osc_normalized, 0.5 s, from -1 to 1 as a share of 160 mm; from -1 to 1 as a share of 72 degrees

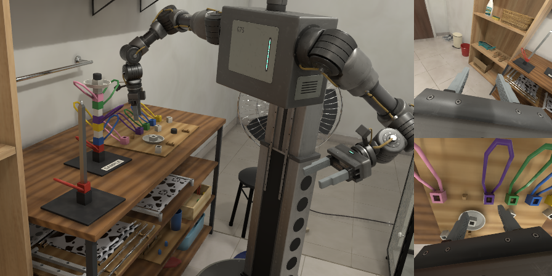R 191 -668 108, -12 5 -99, -60 -80 3, 64. L 257 417 284, 91 -26 -33, -28 -96 0, 60. Base. Camera 1026 981 703, -57 -75 -35, -81 58 8

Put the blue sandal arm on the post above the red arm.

[-0.333, -0.659, -0.008, 0.017, -0.004, -0.142, -0.16, 0.000, 0.000, 0.000, 0.000, 0.000, 0.000, -0.09, 0.000, 0.000, 0.000]
